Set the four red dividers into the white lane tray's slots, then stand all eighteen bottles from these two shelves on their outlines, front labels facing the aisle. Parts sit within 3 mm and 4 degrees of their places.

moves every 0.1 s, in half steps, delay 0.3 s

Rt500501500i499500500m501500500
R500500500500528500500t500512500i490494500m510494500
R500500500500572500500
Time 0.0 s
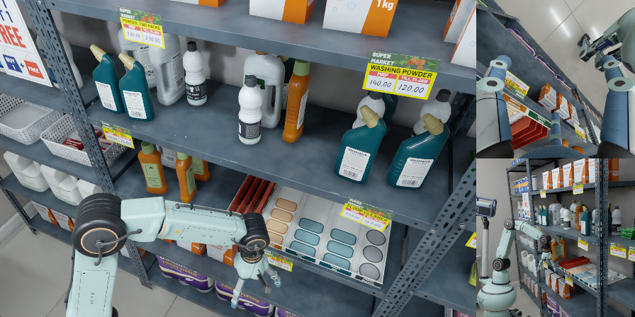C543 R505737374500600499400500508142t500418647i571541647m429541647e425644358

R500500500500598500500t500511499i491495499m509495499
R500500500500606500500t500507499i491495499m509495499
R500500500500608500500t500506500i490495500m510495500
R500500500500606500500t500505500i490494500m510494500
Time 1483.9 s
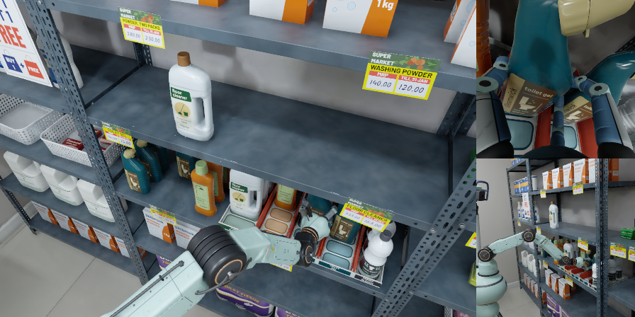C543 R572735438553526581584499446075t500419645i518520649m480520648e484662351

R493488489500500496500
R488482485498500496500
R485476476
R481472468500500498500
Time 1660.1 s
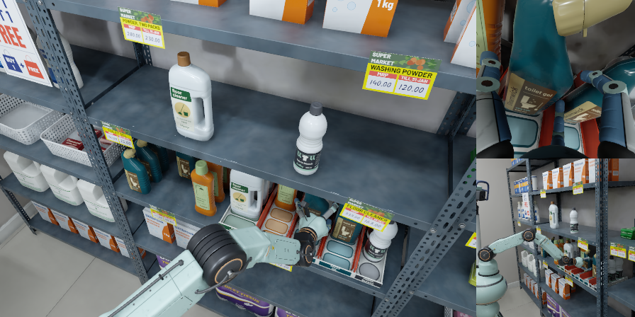C543 R570735438549528583586499449111t500403640i538531648m466529648e484661351

Rt500502501
R498500498i501500500
R496500479
R492500461
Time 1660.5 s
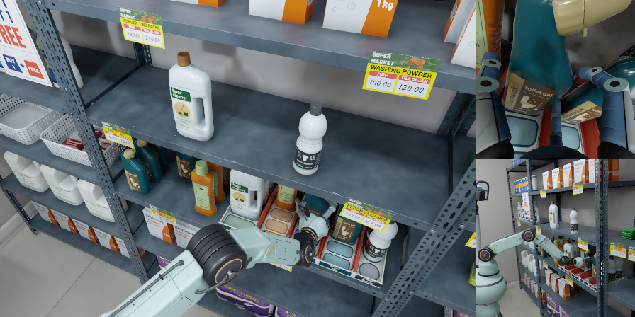C543 R570735438549528583586499449107t500406641i541525647m464523647e484661351

R479500451
R463500456
R439498469
R417498483
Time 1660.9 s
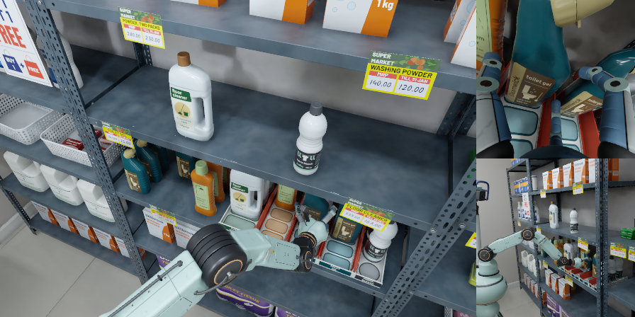C543 R568736432549528583586499449107t500406641i542525647m463522647e484659349

R402500495
R395500505
R402500509500500500500
R410500512
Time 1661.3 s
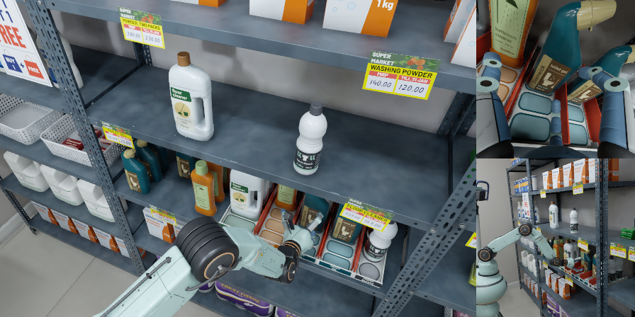C543 R553735426549528583586499449107t500406641i542525647m463522647e480649348

R406502514502502500500
R400500515
R398502517
R398502517
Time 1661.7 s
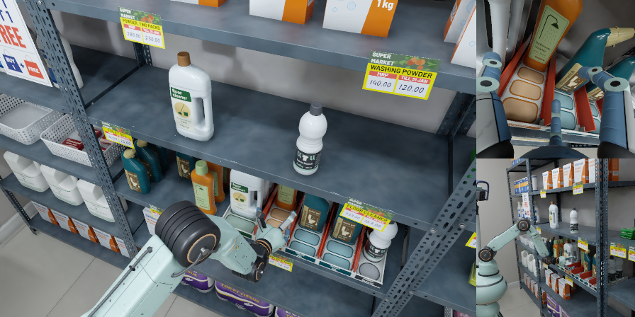C543 R531735428549527583586499449107t500406641i542525647m463522647e471642352

R404502516
R410500514
R406502516500500500500
R399502521500502500500
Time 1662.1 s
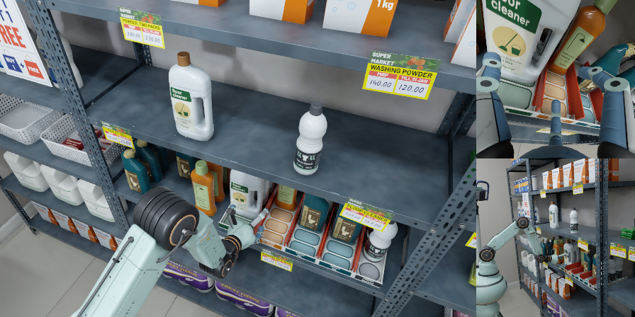C543 R509736432550527582586500448107t500406641i542525647m463522647e460638358

R397502525
R398502529500502500500
R402504534500502500500
R399504539502504500500
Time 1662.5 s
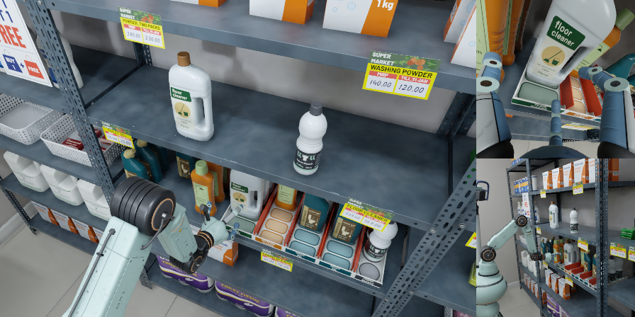C543 R487736436551527582585500448107t500406641i542525647m463522647e447636365

R401502543
R400502547500502500500
R410502550500502500500
R417502557500504500500
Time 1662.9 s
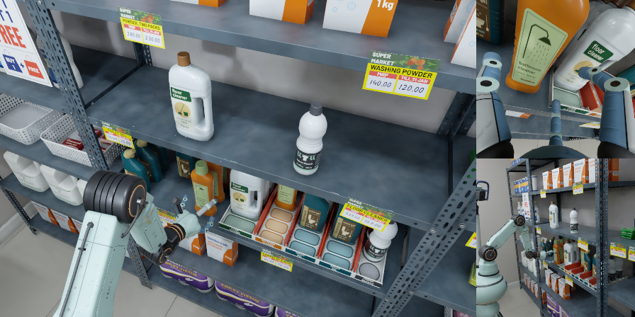C543 R465737444552526581584500446107t500406641i542525647m463522647e431637371

R432500567
R450500573
R467500585502500500500
R480500590
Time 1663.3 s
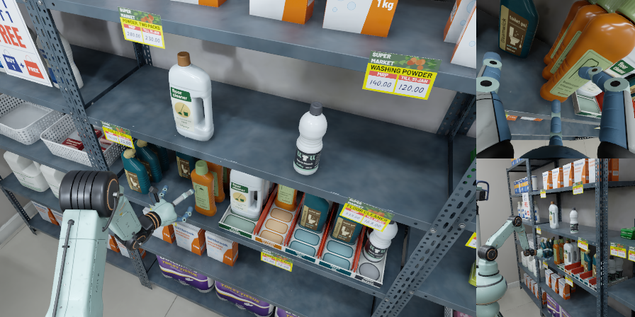C543 R446737456555526580583500444107t500406641i542525647m463522647e416639376

R494500574500500500500
R504500551
R507498525
R503498506
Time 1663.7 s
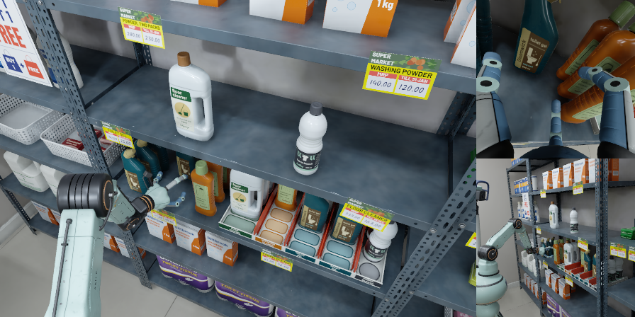C543 R440737473555525579582500443107t500406641i542525647m463522647e410646380

hold
hold
hold
hold
R502502500
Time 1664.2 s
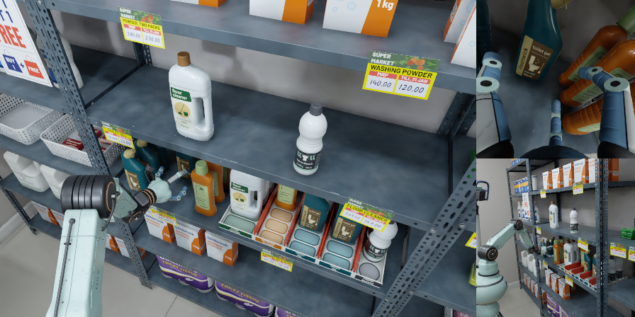C543 R440737480555525579582500443107t500406641i542525647m463522647e410649382

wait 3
Rt500494496i486491500m512492501
Rt500481485i487492501
Rt500481485i487492501m512492500
Ri487492500m512493499
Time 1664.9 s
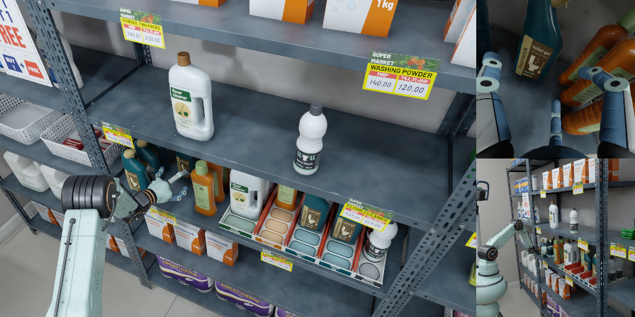C543 R440737480555525580582500443107t500406641i542525647m463522647e411649382

Rt500493494i488493499
hold
Rt500499499m502499499
Rt500501501
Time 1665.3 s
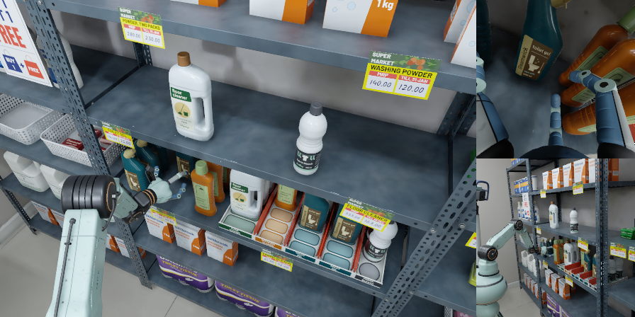C543 R440737480555525580582500443098t500388627i527516648m476514648e411649382

hold
Rt500500499
Rt500500499
Rt500499499
R502500502
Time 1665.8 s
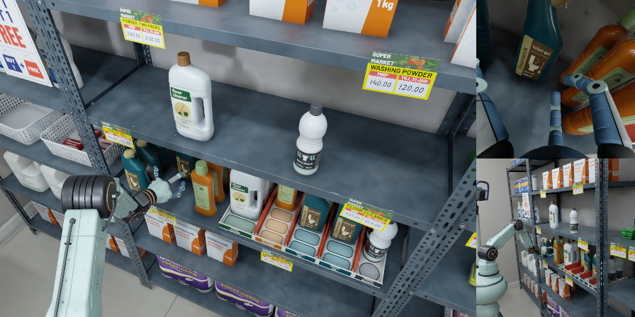C543 R440737480555525580582500443089t500385625i519511647m482510646e411649382

R510500515
R519500532
R525500545500502500500
R529500549
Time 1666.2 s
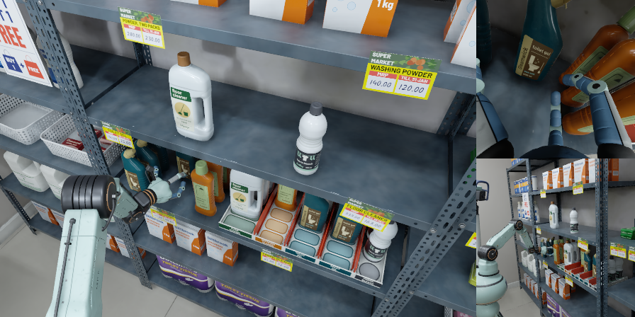C543 R441737480555525580582500443089t500385625i518511647m482510646e411649382

R529500547
R527498545
R526498539
R526500537
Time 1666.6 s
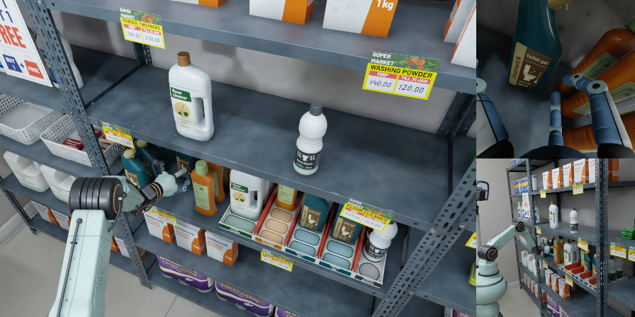C543 R446737489556525579581500442089t500384624i518511647m482510646e413654384

R523500533
R517500526
R511498513
R504500502
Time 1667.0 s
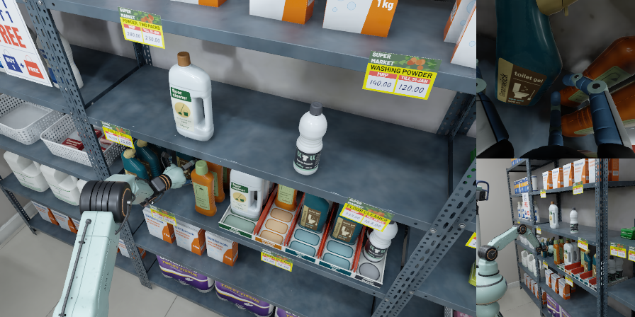C543 R451737497556525579581500442089t500384624i518511647m482510646e417660387

hold
hold
Rt500520516
Rt500531521
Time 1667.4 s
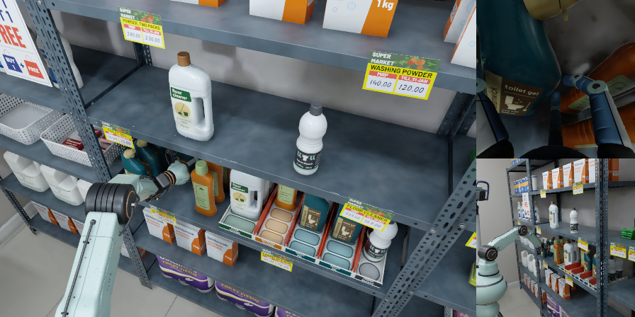C543 R455737501556525579582500442089t500384624i518511647m482510646e418663388

Rt500530518
Rt500535514
R502502500t500538511m500496500
Rt500540509i499494498m500490499
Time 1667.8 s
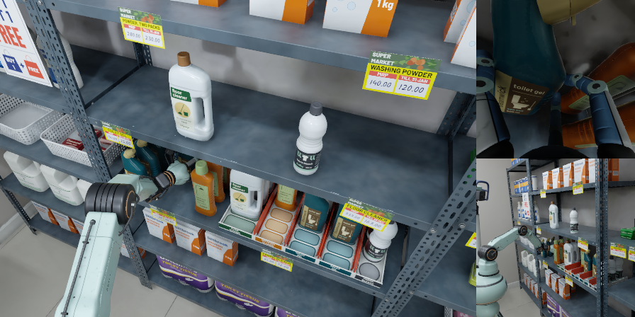C543 R454737501556525579582500442080t500398636i518511647m482510646e418663388

R502502500t500540506i498486496m501481497
Rt500538504i495479494m506478495
Rt500535503m507477494
Rt500532504
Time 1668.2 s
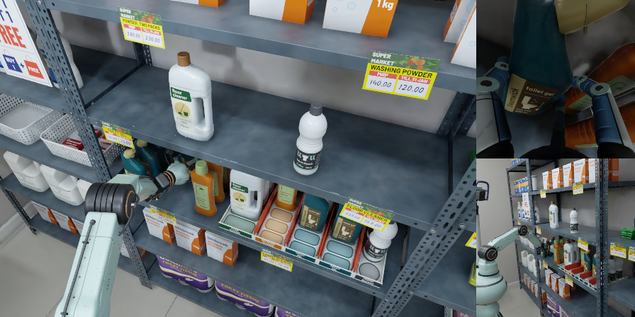C543 R454736501556525579582500442075t500421646i519521648m482522648e418663388

hold
hold
R498498500
R498494500
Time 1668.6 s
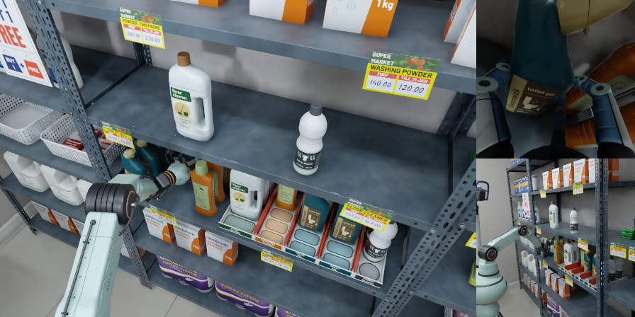C543 R455737501556525579582500442074t500423646i520521648m482523648e418663388

R498488500
R500480502
R500472502
R500470500500500502500
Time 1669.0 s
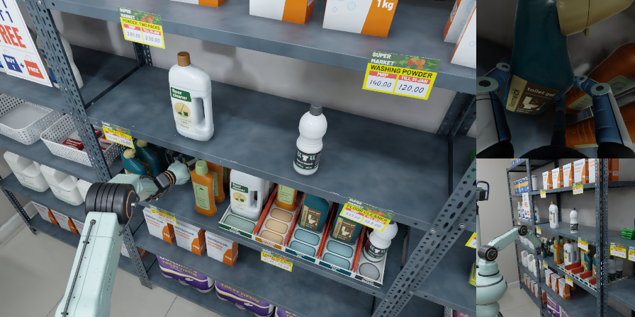C543 R455736501556526579582500442074t500423646i520521648m482523648e418662388

R500478498
hold
hold
R498496500502500500500
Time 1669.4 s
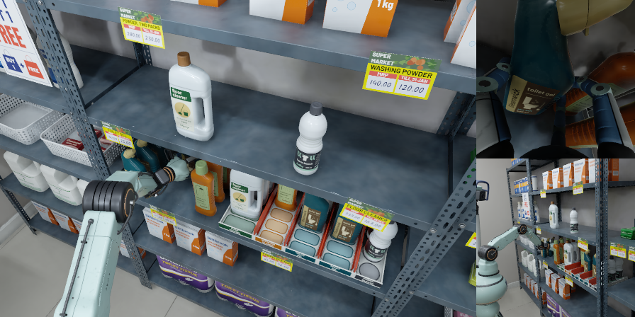C543 R455731502556526579582500442074t500423646i520521648m482523648e418659386

hold
R498496496
R492496477
R483496454
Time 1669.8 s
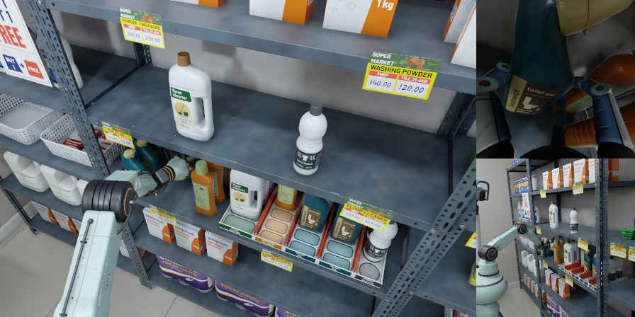C543 R455731501556526579582500442074t500423646i519521648m482523648e418659386

R472494428
R466492410
R466492402
R471494398500500500500
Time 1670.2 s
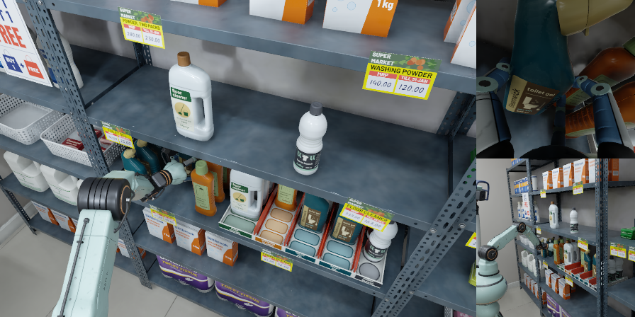C543 R452731494556526579582500443074t500423646i519521648m482523648e417655385

R481494399
R491494398500500502500
R507494402
R524494410500500500500
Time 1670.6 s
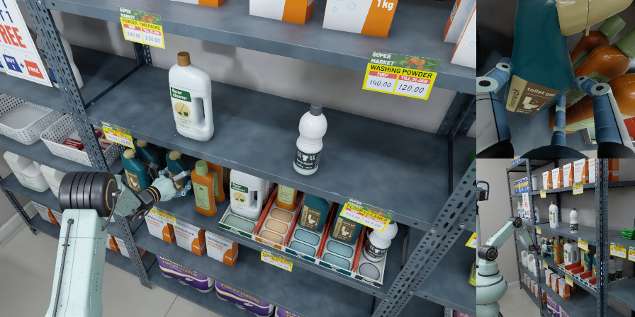C543 R445730473555526580582500443074t500423646i519521648m482523648e414642378

R547494419
R564494429502500500500
R580496434
R587496441500500500500
